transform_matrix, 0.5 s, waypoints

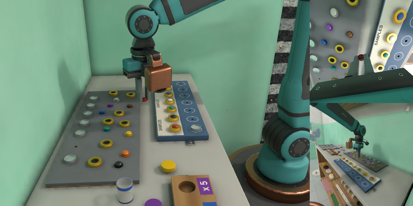R 560 170 73, 1 -1 -100, -83 -55 0, 15. Camera 401 948 414, 14 -90 -42, -99 -15 -2
matrix: 0.552 -0.834 0.006 0.560 -0.834 -0.552 -0.006 0.170 0.009 -0.002 -1.000 0.073; gripper: 0.015

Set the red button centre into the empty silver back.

matrix: 0.276 -0.961 0.002 0.435 -0.961 -0.276 0.001 0.236 0.000 -0.002 -1.000 0.070; gripper: 0.010
